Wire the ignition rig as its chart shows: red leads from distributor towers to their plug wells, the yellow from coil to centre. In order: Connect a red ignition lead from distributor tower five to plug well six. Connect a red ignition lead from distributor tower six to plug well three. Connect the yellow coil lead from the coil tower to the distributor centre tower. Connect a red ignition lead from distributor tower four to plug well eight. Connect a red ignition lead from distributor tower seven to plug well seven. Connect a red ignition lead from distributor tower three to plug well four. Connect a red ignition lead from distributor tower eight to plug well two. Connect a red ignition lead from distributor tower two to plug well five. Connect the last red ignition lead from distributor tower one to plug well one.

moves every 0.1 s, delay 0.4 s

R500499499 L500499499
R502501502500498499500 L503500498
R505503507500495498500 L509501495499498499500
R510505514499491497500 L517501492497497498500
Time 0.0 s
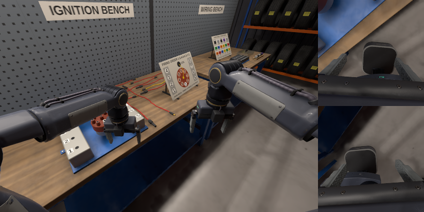C537 R549598339500600500600500500110e579543267 L466619342500600500600500500110e432543274

R514507520499487495460 L524502490495496497460
R517509523499484494460 L527502489495496497460
R517508522499483493460 L527501488495496497460
R516506521499483493462 L526500488495497497468
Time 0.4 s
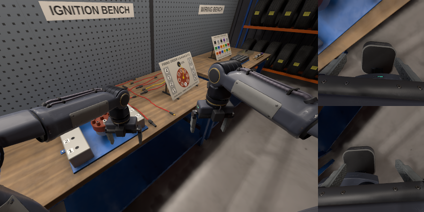C537 R550599341502600500600498504110e579543268 L468620341501600499600499502110e432543274

R515506520499483493500 L525500489494497497500
R515506520500483493500 L524501489494497497500
R514506520500482493500 L523500489494497497500
R513505518499482493500 L522500490494498497500
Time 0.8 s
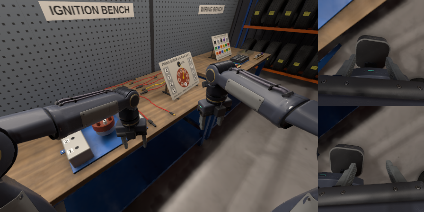C537 R557602350511599499596490527060e577545276 L479620337505600492600495507060e435543277

R513504518499483492500 L522500490494498497500
R512504518499483492500 L522500490494499498500
R512504518500483493500 L522500489494499498500
R511504517499483493500 L521500490494499498500
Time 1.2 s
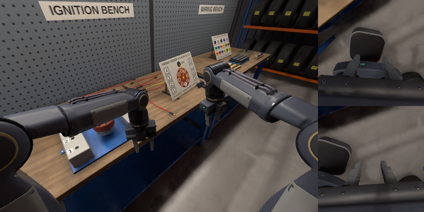C537 R563605359520598502584482550044e576547283 L489621333510598483599492512050e438544281

R511504517499483493500 L521500490494498498500
R510504518499483493500 L520500491494499498500
R510504518500482492500 L520500490494499498500
R509504517500483493500 L519501490494499498500
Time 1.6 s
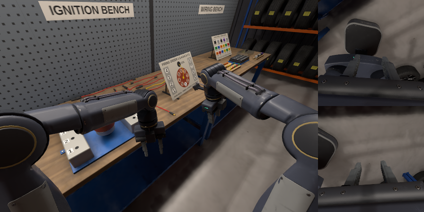C537 R569607368530595507564474572044e575549289 L500621328513596474598490515050e442545286

R510503516499483493500 L519501490494499498500
R509503514499486494500 L516501493495499499500
R506502510500490495500 L512500495496500499500
R502501505500494497500 L507500496498500499500
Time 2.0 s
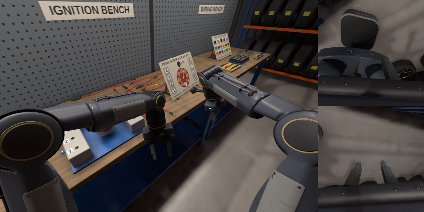C537 R572609375537592514544470585044e575551292 L507621325516593467598489517050e445546289

R500499502
hold
R500499499
hold
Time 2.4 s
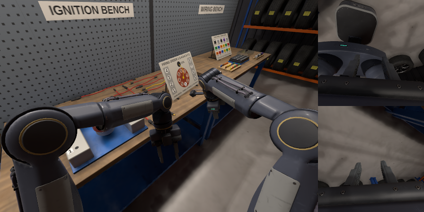C537 R576610380541589519526468591044e575552294 L513622323518590461598489519050e449548292

hold
R499499498 L499499499
R499498497 L499499498
L499499498
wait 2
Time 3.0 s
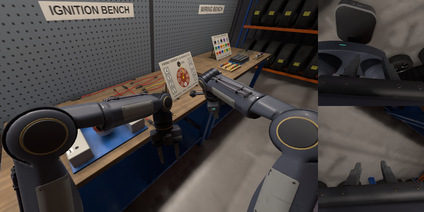C537 R576611381541589520525468592044e575552295 L514622322518590461598489519050e449548292

hold
B502497505
B505491513
B509485523
R501500500 B514479532
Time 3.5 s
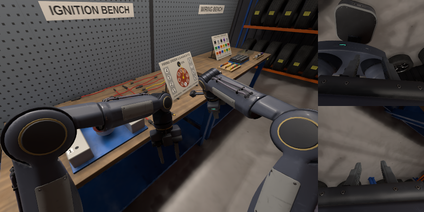C537 R576610380541589520525468592044e575552294 L513622322518590461598489519050e449548292

B517473540
B521468548
B524463556
B527459563
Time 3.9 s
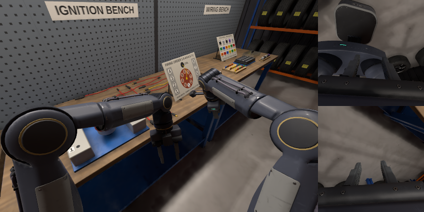C537 R576610381541589520525468592044e575552293 L514622322518590461598489519050e449548293

B530455570
B533452574
B535450577
B537447583
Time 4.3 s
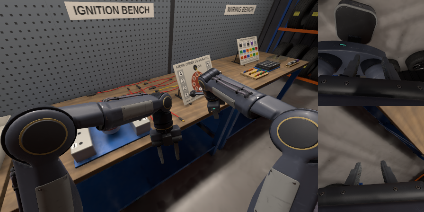C537 R576610381541589520525468592044e574552292 L514622322518590461598488519050e448548293

B538446585
B538446585
B538445585
B538446584
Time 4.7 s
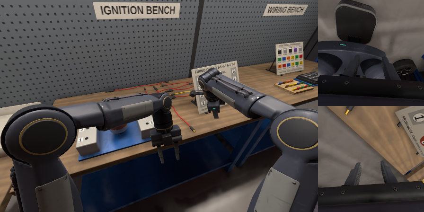C537 R576610381541589520525468592044e574552291 L513622323518590461598488519050e448548293

B537447583
B536449580
B534451577
B532453573
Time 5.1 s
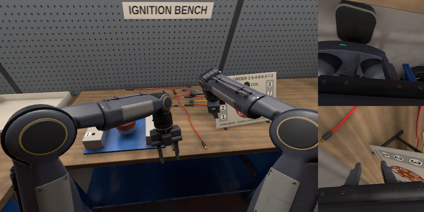C537 R576610381541589520525468592044e575552295 L513622322518590461598489519050e449548292

B528457566
B526461560
B523466552
B519471544
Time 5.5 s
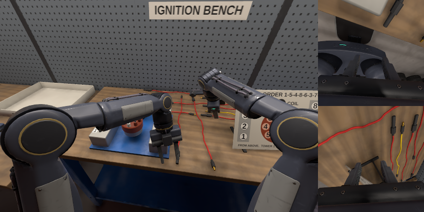C537 R576610381541589519525469592044e574552294 L513622322518590461598489519050e448548292

B515476536
B512481529
B508488518
B503494509
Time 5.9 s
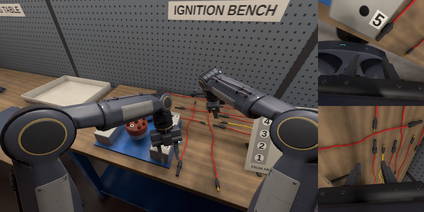C537 R575610380541589520525469592044e574552292 L513622322518590461598489519050e448548292

hold
hold
hold
hold
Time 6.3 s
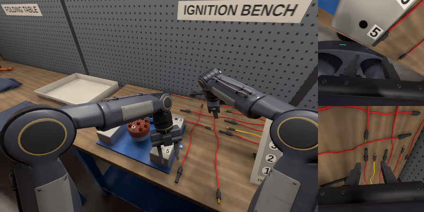C537 R576610380541589520525468592044e574552293 L513622322518590461598489519050e448548292

R501500503500497499500 L502500498499500500500
R502501507500493497500 L505500497498500499500
R504503513499489495500 L510501495496500499500
R506505518499485493500 L513502494494500499500
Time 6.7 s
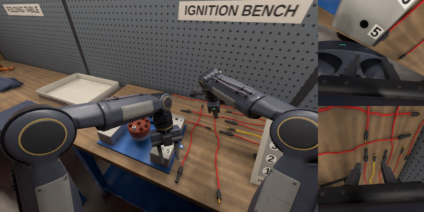C537 R576610381541589520525468592044e575552294 L513622322518590461598489519050e449548292

R508506520499482493500 L517502492493500499500
R510506520499481493500 L519502490493500499500
R512505519499482492500 L521502490493500499500
R511505519500482492500 L521502490493500499500
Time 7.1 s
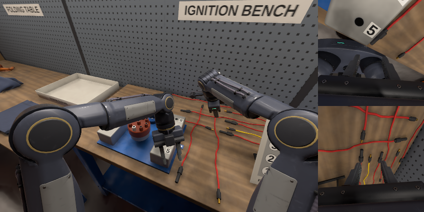C537 R577612386543587525509468594044e575553297 L517622321519588456597489519050e451549295

R511505520500482492500 L521502490493500499500
R511505521499482493500 L521501490494501499500
R512505522499482493500 L522501489494501499500
R512506523499482492500 L523501489493501499500
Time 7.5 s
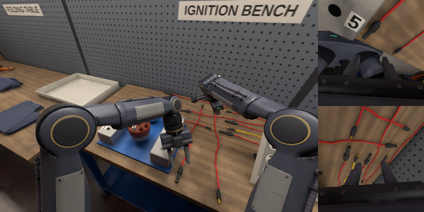C537 R581614393545583534484470594044e576555298 L525623318520583448597489520050e455551298

R512505523499482492500 L524500489493501500500
R512505524499482492500 L525500489493501500500
R513506525499482492500 L527500487493501500500
R512506526499482492500 L527500487493501500500
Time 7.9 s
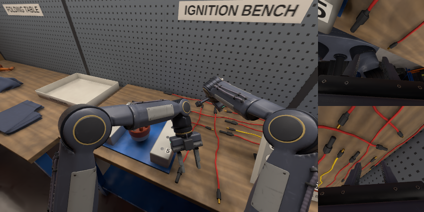C537 R586617403543579544457475587044e578558301 L534624314520578440597490520050e461555303

R511506525499482493500 L527499487493501500500
R511507525499482493500 L528500487493502501500
R510510524500482492500 L527503487492502501500
R509513522499483492500 L524507488493502501500
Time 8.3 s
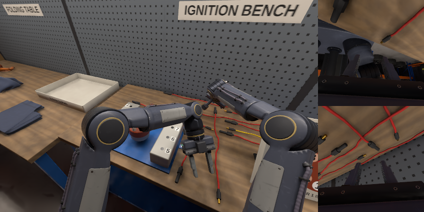C537 R592620413539575553434483573044e581562305 L545624309519571432598493519050e470560307

R506518518499484493500 L519513490493503502500
R504521512499485494500 L514518492494503502500
R502520506500490496500 L507518495496502501500
R501516502500495497500 L502515497
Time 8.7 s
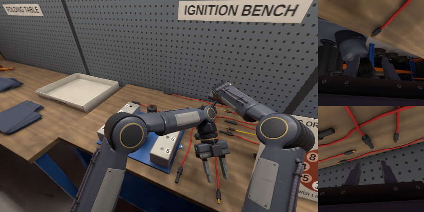C537 R596624424533572561416492554044e584569310 L556625305516564424598496517050e480567310

R498507500 L500508499500500500500
hold
R499499498
hold
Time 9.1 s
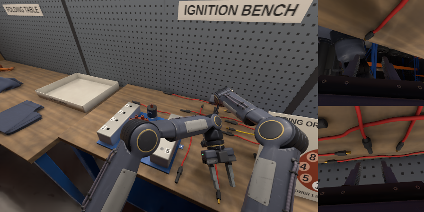C537 R598632429527571565408499538044e588576313 L562632302511558420599500514050e489575312

hold
hold
hold
R498498500
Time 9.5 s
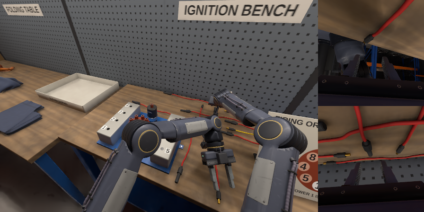C537 R598634429527571565407500538044e588576314 L562634302511558420599500514050e489576313

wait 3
R499504497500498500494 L497505498500500500494
R500510495500495500500 L496511496
R501516493500494500500 L495517495500499500500
R501520493499494500500 L496520495
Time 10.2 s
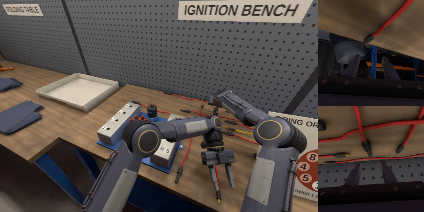C537 R598634429527571565407500538044e588576314 L562634302511558420599500514050e489576313

R500520495 L496520497
R500518497500498500500 L498518498
R499512498 L499513499
R500507499 L499507499
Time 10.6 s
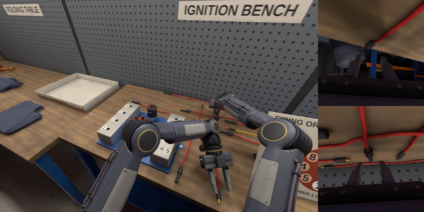C537 R598639427523571567405500532038e590577313 L561639301512558420599500515044e489577313

hold
L499500499
R499499499500500500462 L499500499500500500460
L499500499500500500460
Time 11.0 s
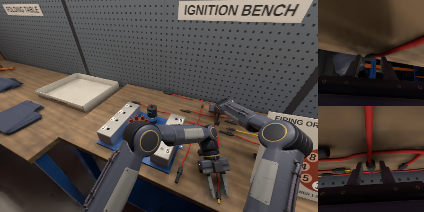C537 R599646426521571567404500529038e592578313 L560646300512558420599500515044e489579315

L499499499500500500460
L499499499500500500464
hold
hold
hold
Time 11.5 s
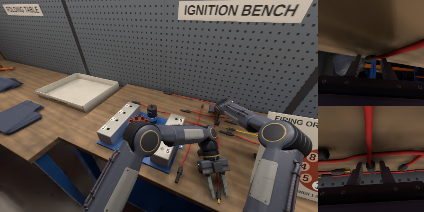C537 R599647427521571567404500529038e592579313 L560646300512558420599500515036e489580315

hold
R499492499 L499493499
R499484499 L499485499501500500500
R498472498500502502500e503496495 L498474500503501499500
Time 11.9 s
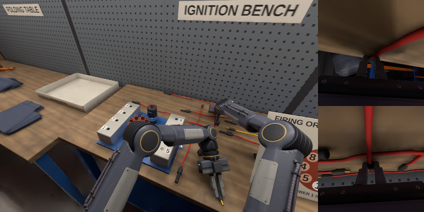C537 R598647427520571567404500529013e592579313 L560646300512558420599500515014e489580315

R495467495500505505500 L495468502505502498500
R490469491499509509500 L489470508509505496500
R484476487499511512500 L483476512512507495500
R480483483498513513500 L479482516514507495500
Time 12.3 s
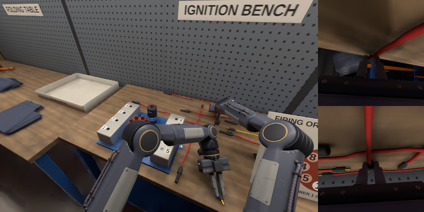C537 R598644426521572567404500529013e592578312 L560644300512558420599500515014e489578314

R477487479498513514500 L475486519515507495500
R474490478499513514500 L473488521515507495500
R475492477499514514500 L472488522515507495500
R475492477498514514500 L472489522514507495500
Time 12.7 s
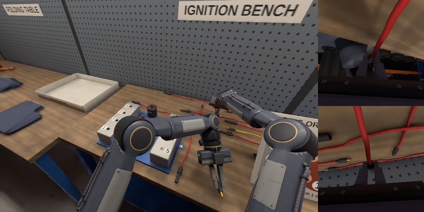C537 R595632423519575564409489540013e591573309 L556632304510567426599494508014e484570310

R475492477498513515500 L472488522514507495500
R475492478498513514500 L473488522513507495500
R476491479498513514500 L474487521513507495500
R476491478498513515500 L473486522513507495500
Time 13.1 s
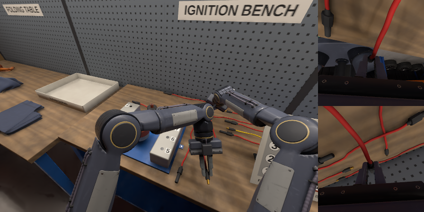C537 R585628415516579559422473557013e589566304 L546627312509580441599486496014e476561306

R477491478499513514500 L474485521513507496500
R477490479499513514500 L475486521513506496500
R476490480498513514500 L474486521513506495500
R476490480498513514500 L475486520512506495500
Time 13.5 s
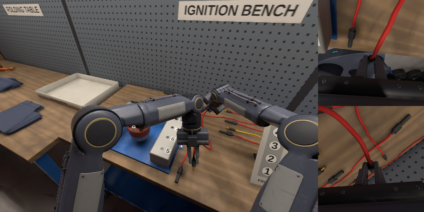C537 R576625406510583554442460571013e587561299 L535622322510590457597481483014e466555302

R476491479498513514500 L476486521512506496500
R476491479499513515500 L477487520512506496500
R476491480499513515500 L477487520512506496500
R475490480498513514500 L477487520512506496500
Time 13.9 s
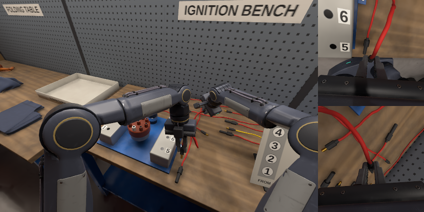C537 R566622397502586552466452581013e586556293 L524616331513595473593479470014e457550297

R475491480498513514500 L477488521512506496500
R475492479498513514500 L477489521512506495500
R474491479498513515500 L477488521512506495500
R473490479499513515500 L478488520511505496500
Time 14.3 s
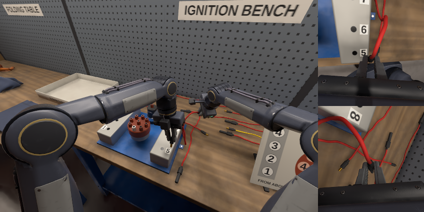C537 R557618389494586551492449586013e585552287 L515611340517598488588479458014e449547292

R474491479499513514500 L478488520511505496500
R474490477499513514500 L478489520511505496500
R475490478498513514500 L478489519511506496500
R474489477498513515500 L477488519511506497500
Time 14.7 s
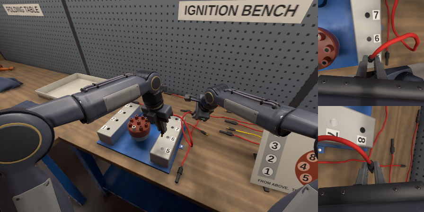C537 R546615381486586550519453586013e584548281 L505606349523597503583482447014e441546287

R475488476499513515500 L477487519510505497500
R476488475499513514500 L477486519510505496500
R476488476499513514500 L477487518510505496500
R477489478498513514500 L479488518510505497500
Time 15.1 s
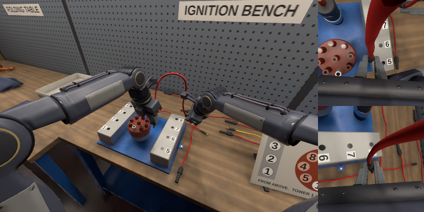C537 R536611372479583552544461581013e582545273 L496602357529594515577486438014e435545283

R478491479498513515500 L481490518509505497500
R480495482499513515500 L484494517508505497500
R482500487499513514500 L489500516508504497500
R484508495499511512500 L496508515507504497500
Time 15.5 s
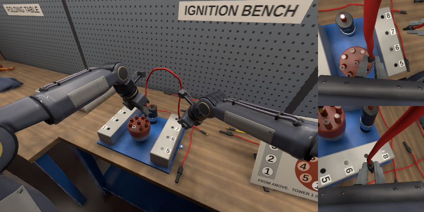C537 R526606362472579555566474571013e582543265 L487597366536590526572492431014e430545280

R488515502499508509500 L503515512505503498500
R491517506499505506500 L506517510503502499500
R494514505500503503500 L506513506
R498507503 L504507502
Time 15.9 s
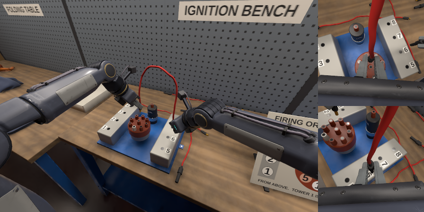C537 R517604355467573559582491556013e582543259 L480594373542584534566498425014e428546280

R499502500
L500499498
hold
hold
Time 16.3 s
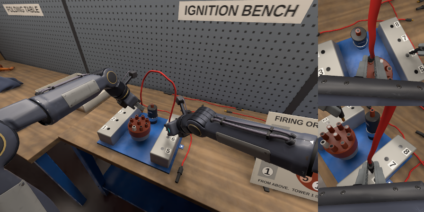C537 R513611357465571561587500549013e580543264 L481600378545582537564500423014e427548283

hold
R501499499
R502500499
hold
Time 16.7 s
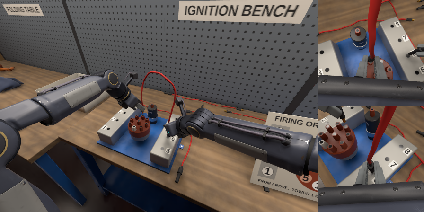C537 R513611357465571562587500549013e580543265 L482601378545582537564500423014e427548283

hold
hold
R499500496 L500501497499500498500
R498502494500500501500 L499502496498500496500
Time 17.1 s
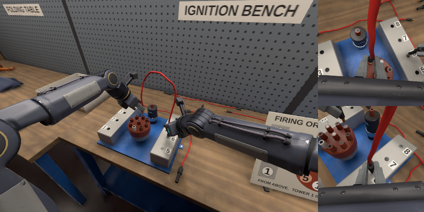C537 R513611357465571562587500549013e580543264 L482601378545582537564500423014e427548283

R498502495 L499501497498500497500
hold
hold
L500500499
hold
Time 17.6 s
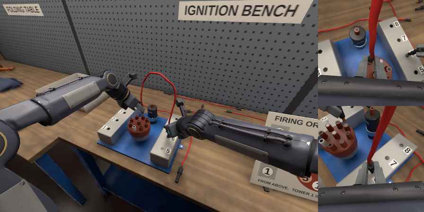C537 R513612356465571562587500549014e580543264 L481602377547581536564497423014e426548283

R500501499 L500501499
R500502499501500500500 L500503499
R500504499 L500504498
R500504498 L500504498
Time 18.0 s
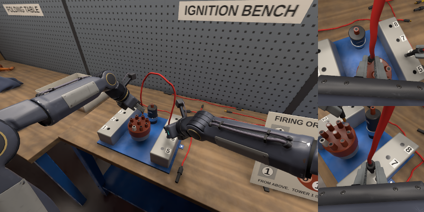C537 R513612356465570562587501549018e580543264 L482602377548581535564496423014e426548283

R500504499 L500504499
R500504499 L500504499
R500505499 L500503499
R500505499 L500502499
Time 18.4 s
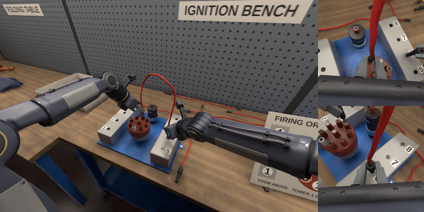C537 R513614356465570562587500549019e580543264 L481603377548581535564496423014e426548283

R500505499 L500502499
R500506499 L500504499
R500506498 L500504498
R500506498 L500504498
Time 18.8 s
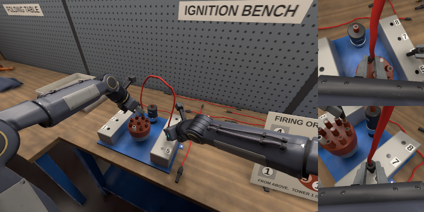C537 R513616356465570562587500549019e580543265 L481605377548581535564496423014e426548284

R500505498 L500505499
R501506498 L500506499
R501507499 L500505499
R500508499 L500506498
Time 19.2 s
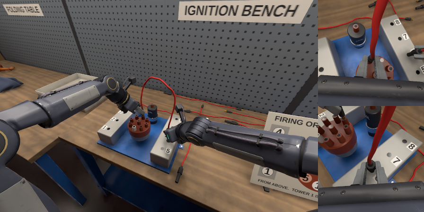C537 R513618356465570562587500549019e579543266 L481606377548580535564496423014e426548284

R500507499 L500507498
R500507498 L500508499
R501509499 L500509499
R501511499 L500510499
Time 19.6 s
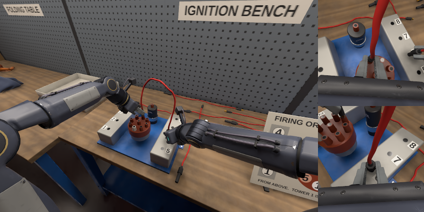C537 R513620356464569563587500549019e579543267 L481607377548580536564496423014e426549284

R500512499 L500511499
R500512499 L500510499
R500511499 L500510498
R500511499 L500511498
